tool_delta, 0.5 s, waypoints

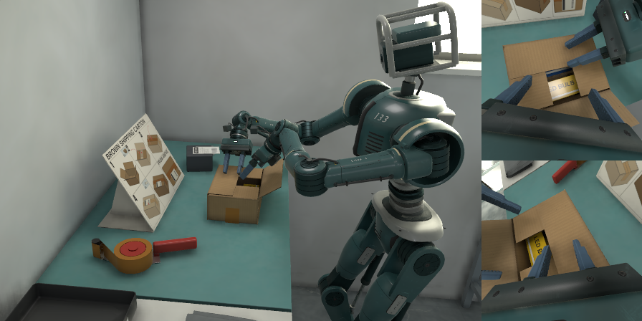R -7 694 1447, -15 69 -70, -94 11 31, 43. L 65 656 1384, -48 82 31, 55 0 84, 110. Base. Camera 816, 1 41 91, 100 -3 0

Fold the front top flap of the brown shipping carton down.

R491520509506499496465 L468504445458501561500 B500500500
